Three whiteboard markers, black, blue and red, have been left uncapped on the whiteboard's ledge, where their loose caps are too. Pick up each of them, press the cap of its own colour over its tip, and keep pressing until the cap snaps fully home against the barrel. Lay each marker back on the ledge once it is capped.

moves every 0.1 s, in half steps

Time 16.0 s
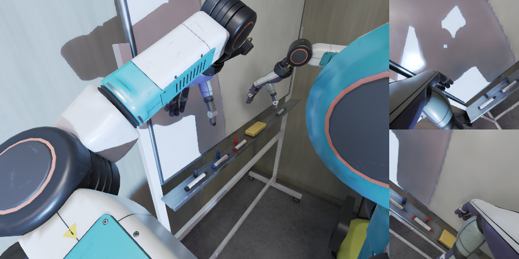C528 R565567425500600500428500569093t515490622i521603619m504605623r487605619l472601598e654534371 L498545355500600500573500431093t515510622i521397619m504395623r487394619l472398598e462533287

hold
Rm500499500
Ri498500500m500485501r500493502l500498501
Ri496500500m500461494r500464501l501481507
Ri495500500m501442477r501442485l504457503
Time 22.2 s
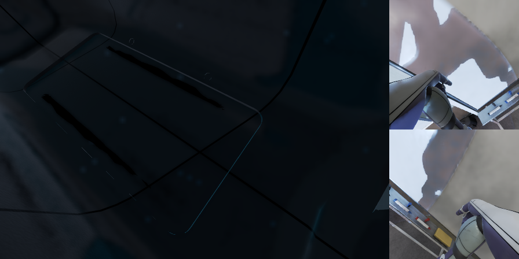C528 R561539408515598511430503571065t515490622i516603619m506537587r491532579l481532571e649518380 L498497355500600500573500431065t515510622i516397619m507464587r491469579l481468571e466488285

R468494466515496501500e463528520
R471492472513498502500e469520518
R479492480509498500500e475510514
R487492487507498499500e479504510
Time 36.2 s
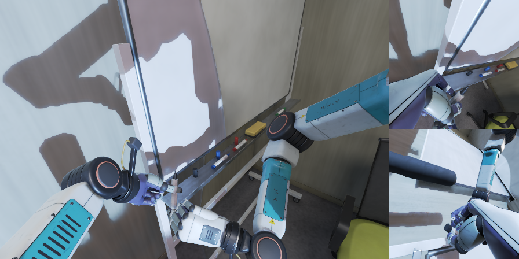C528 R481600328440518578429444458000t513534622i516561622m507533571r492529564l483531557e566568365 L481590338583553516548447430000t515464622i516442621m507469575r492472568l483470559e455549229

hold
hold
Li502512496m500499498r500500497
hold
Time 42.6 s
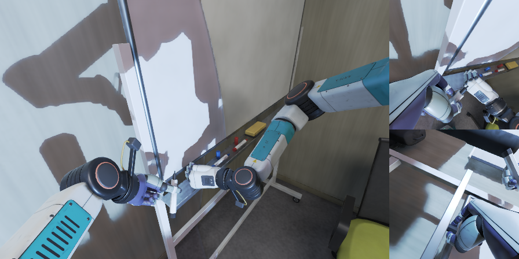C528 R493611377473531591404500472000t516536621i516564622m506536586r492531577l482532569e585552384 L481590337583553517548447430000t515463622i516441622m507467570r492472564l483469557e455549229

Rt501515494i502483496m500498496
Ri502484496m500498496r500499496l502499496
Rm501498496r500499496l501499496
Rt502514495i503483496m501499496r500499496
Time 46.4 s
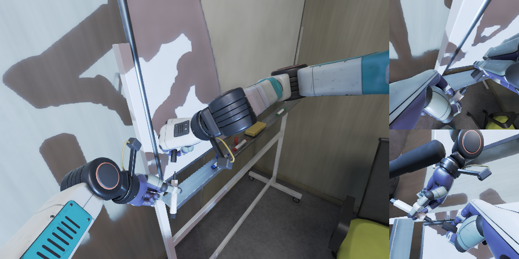C528 R483570351484581557401484495000t516537621i516562622m507533570r492528564l483531556e571537386 L481590337583553516548447430000t516463621i516441622m507467570r492472564l483469557e455549229

L500498500
hold
R502506496
R505518491501498498500
R505524487500496496500e497504496
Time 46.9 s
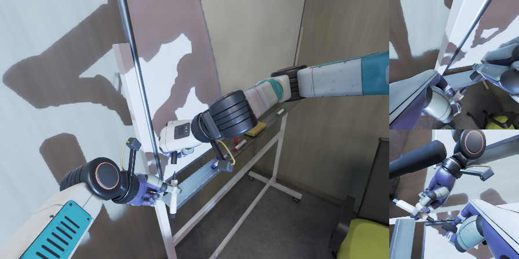C528 R483571350484581557401484494000t516537621i516562622m507533570r492528564l483531556e571538385 L481590337583553516548447430000t516463621i516441622m507467570r492472564l483469557e455549229

R503520486
R501516489
R499516488
R499512488
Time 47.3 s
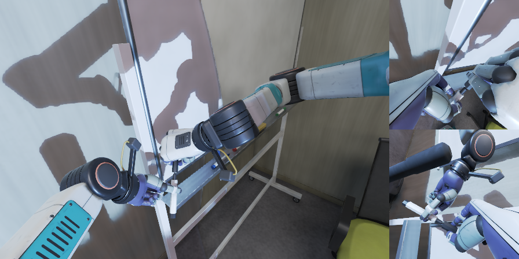C528 R483576347485581557401486493000t516537621i516562622m507533570r492528564l483531556e569540384 L481590337583553516548447430000t516463621i516441622m507467570r492472564l483469557e455549229

R499512488
R499514488
R499514488
R499512488
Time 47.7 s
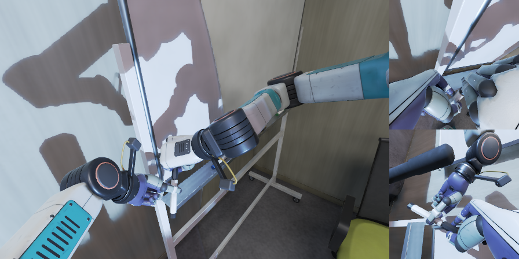C528 R483579345485581557401486493000t516537621i516562622m507533570r492528564l483531556e568542383 L481590337583553516548447430000t516463621i516441622m507467570r492472564l483469557e455549229

R501512489
R500512491
hold
R501502498
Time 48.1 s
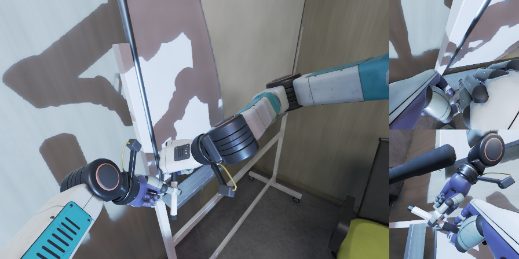C528 R482581343484581557401486493000t514537621i516563622m507533570r492528564l483531556e567543382 L481591337583553516548447430000t515463621i516441622m507467570r492472564l483469557e455549229

R504496502
R504494502
R502496501
hold
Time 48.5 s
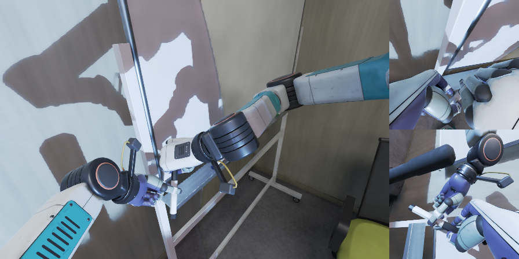C528 R483580344485581557401486493000t515537621i516563622m507533570r492528564l483531556e568543382 L481590337583553516548447430000t515463621i516441622m507467570r492472564l483469557e455549229

hold
hold
hold
L501498503t504485494i502515495
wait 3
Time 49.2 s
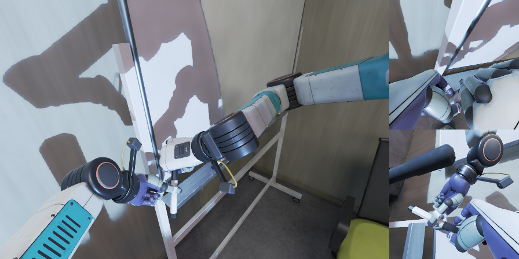C528 R483580344485581557401486493000t515537621i516563622m507533570r492528564l483531556e568543382 L481590338583553516548447430000t515463621i516442621m507467570r492472564l483469557e455549229

Lt503488496i502511497
Lt501496499i500504499r500500499
Lt500501500i500499500r500500501
Lr499500500
Lt500500499r500500499
Lt500501499i500499500r500500499
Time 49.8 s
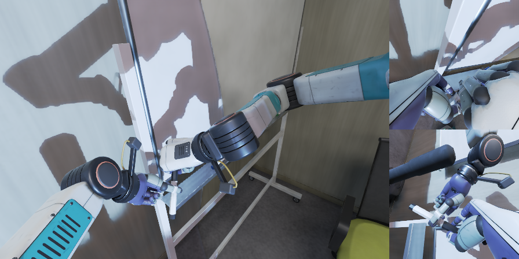C528 R483580344485581557401486493000t516537621i516563622m507533570r492528564l483531556e568543382 L481590338583553517548447430000t515465622i516440622m507467570r492472565l483469557e455549229

Rt502514494i503483495 Lt500503500i499497501
Lt500508500i499492501m500500504r500500503l500500503
Lt500508500i499492501m500500507l500500505
Lt500506500m500498512r499498509l500499510
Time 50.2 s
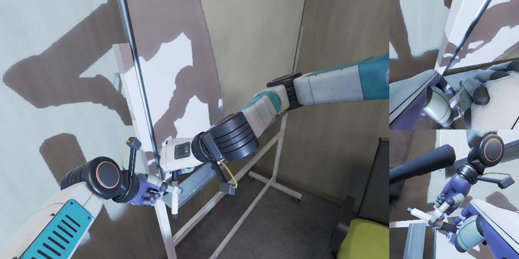C528 R483580344485581557401486493000t516536622i516562622m507533570r492528564l483531556e568543382 L481590338583553517548447430006t515472622i515433623m507468573r492472567l483469559e455549229

Lm500497507l500500506
Rt502516494i502485496 Li500499500m500499504r500499505
R504500502 L499498497m499498506r500499503l500500504
R518504509 L487492494502502501500i500499500r500499503l500500504
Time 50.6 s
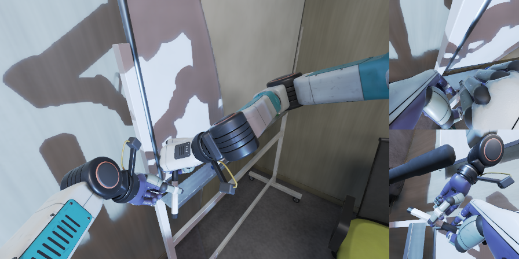C528 R483580344485581557401486493000t516537621i516562622m507533570r492528564l483531556e568543382 L481590338583553516548447430011t515474622i515431623m507466582r492470575l482469566e455549229

R532508516497502501500 L476486490504504502500l500499505
R537510523490508502500e546498521 L473486491503502504500m500499502r500499502l500499502
R537512530482512504500 L478488491503502504500l500499502
R526512533477516506500 L486492493
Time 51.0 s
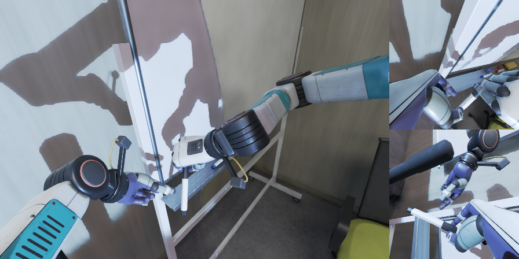C528 R491583349486585551401484499000t516537621i516563622m507533570r492528564l483531556e578543386 L476587336582554516547450428013t515474622i515430623m506464586r492469578l482468570e455547227

R516510530472518506500
R512510529472520506500
R514510530471520508500
R516510530471518508500 L500500500
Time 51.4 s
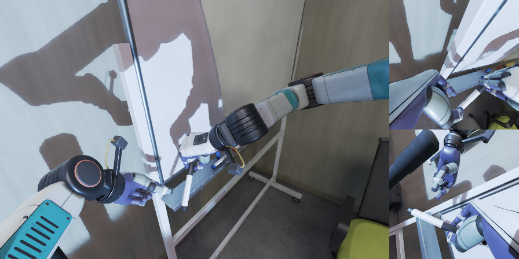C528 R494585355487593534403481517000t516537621i516563622m507533570r492528564l483531556e588546387 L475587335582554516547450428013t515474622i515430623m506464587r492468579l482468570e455547227

R517510529472518506500
R517508529472520506500 L502500501
R515510528471520508500
R514510530471518508500
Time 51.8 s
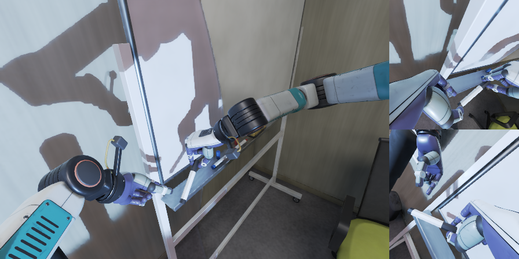C528 R497587360486597518408481533000t516537621i516563622m507533570r492528564l483531556e598547388 L475587336582554516547450428013t515474622i515430623m506464587r492468579l482468570e455547227

R516510530474518507500
R516512530474518507500e539494502
R514514530471518508500
R514518530471520508500
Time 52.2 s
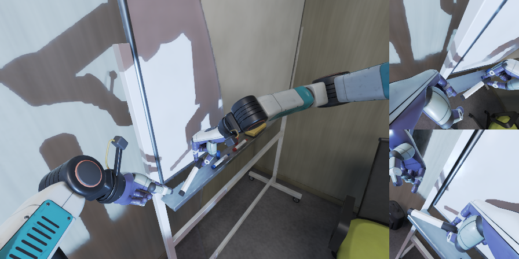C528 R500591367481598497415485551000t516537621i516563622m507533570r492528564l483531556e607546388 L475587336582554516547450428013t515474622i515430623m506464587r492468579l482468570e455547227

R514524530472520506500
R510536534472518506500
R504550536475516505500
R496560530485510504500
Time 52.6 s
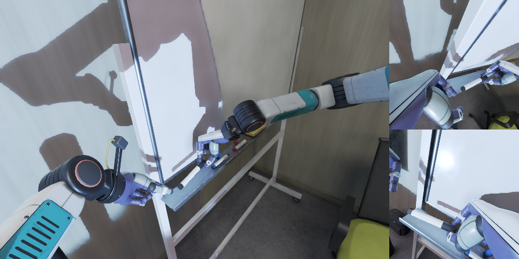C528 R502599373475595480424494565000t516537621i516563622m507533570r492528564l483531556e613548386 L475587336582554516547450428013t515474622i515430623m506464587r492468579l482468570e455547227

R488562519
R488554510
R496542504e492514494
R499534502e494510495 L501498498
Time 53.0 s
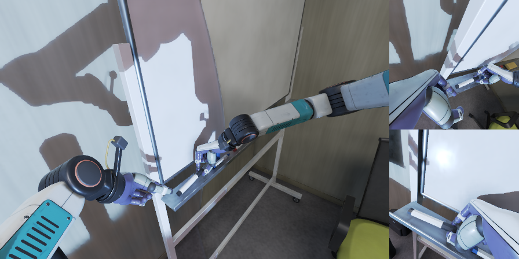C528 R500611376474594478425495566000t516537621i516563622m507533570r492528564l483531556e612553384 L475587336582554516547450428013t515474622i515430623m506464587r492468579l482468570e455547227

R499526502e496510494
R501516498e500508496
R501506498500502500500e501504498
Rt502513495i502483495
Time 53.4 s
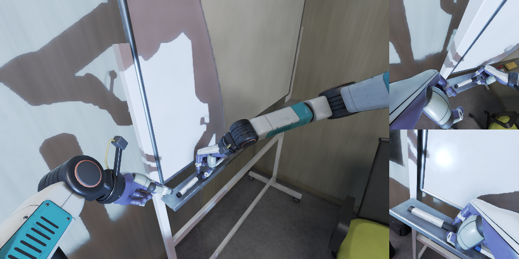C528 R500614377474594478425495566000t516537621i516563622m507533570r492528564l483531556e611554384 L475587335582554516547450428013t515474622i515430623m506464587r492468579l482468570e455547227

hold
R501506498
hold
hold
L499500502
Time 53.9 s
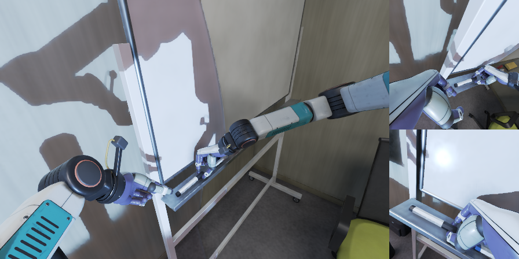C528 R500614377474594478426495567000t516537621i516563622m507533570r492528564l483531556e611554384 L475587335582554516547450428013t515474622i515430623m506464587r492468579l482468570e455547227

hold
L500500500
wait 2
R500500500
hold
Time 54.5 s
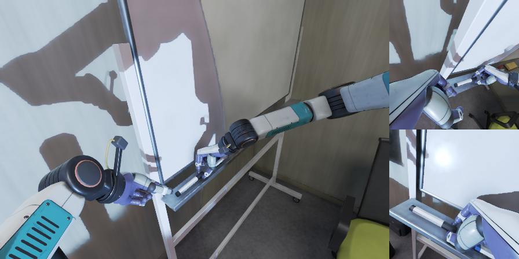C528 R500614377474594478426495567000t516537621i516562622m507533570r492528564l483531556e611554384 L475587336582554516547450428013t515474622i515430623m506464587r492468579l482468570e455547227

hold
Rt500514495
R500500500
hold
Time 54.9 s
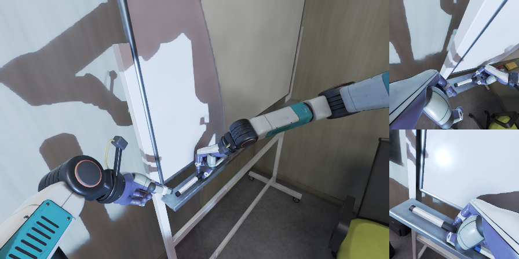C528 R500614377474594478426495567000t516536622i516562622m507533570r492528564l483531556e611554384 L475587335582554516547450428013t515474622i515430623m506464587r492468579l482468570e455547227

hold
hold
L500500500
R501502498t500507497i501492498r500500499
R502504496499500502500t500501500i500501500r500500501
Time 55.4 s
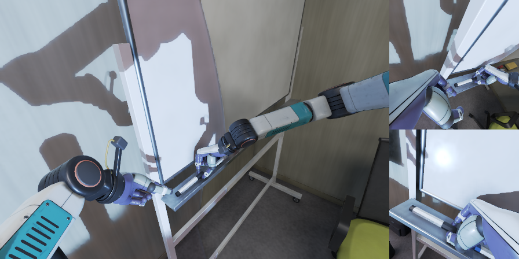C528 R500614377474594478426495567000t516536622i516562622m507533570r492528564l483531556e611554384 L475587336582554516547450428013t515474622i515430623m506464587r492468579l482468570e455547227

R502506496t500499500r499500500
R501506498r500500499
R500504500t500497501i500499500r500500499
hold
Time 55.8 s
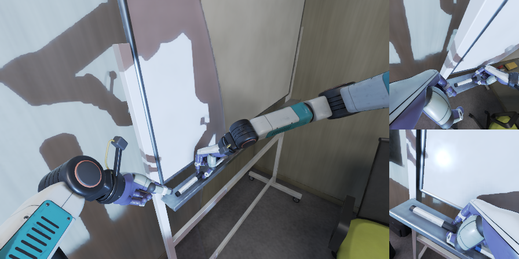C528 R500614377473594478426494567000t516536621i516565622m507533570r492528565l483531557e611554384 L475587335582554516547450428013t515474622i515430623m506464587r492468579l482468570e455547227

R499502497t500494501i500502500
R498500499t500493501
R501486498t500492501
R503466499
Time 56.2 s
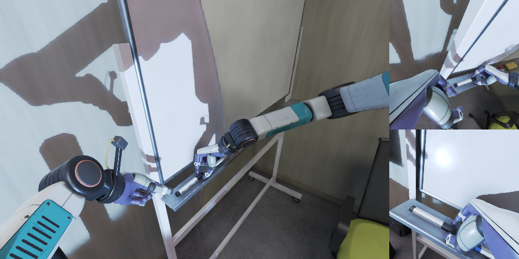C528 R500613377473594477426495567004t516531622i516567623m507533570r492528565l483531557e611553384 L475588336582554516547450428013t515474622i515430623m506464587r492468579l482468570e455547227

R504446502504500497500t500498500i500499500m500500504r500500503l500500504
R510436507509500491500t500499500i499500500m500501505r500499505
R514446512516502486500t499499500m500502511r499502509l500500509 L499500497
R521468517522502479500t499499500m500501507l500499507
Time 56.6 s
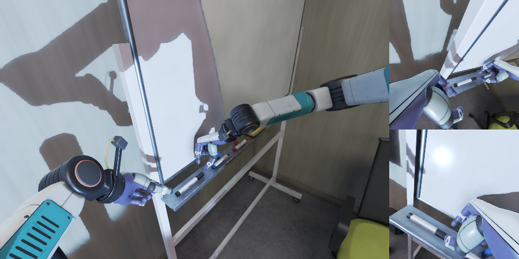C528 R502601379478596484426494567006t516529622i515567623m507533575r492528570l482531561e612548387 L475587336582554516547450428013t515474622i515430623m506464587r492468579l482468570e455547227

R523486521526504475500m500501504r500501504l500501507
R524494523529504474500m500501503r500501503l500502506e478486509
R524498523529504474500r500501503l500502504e476488508
R522498522526504475500m499501503e475492505
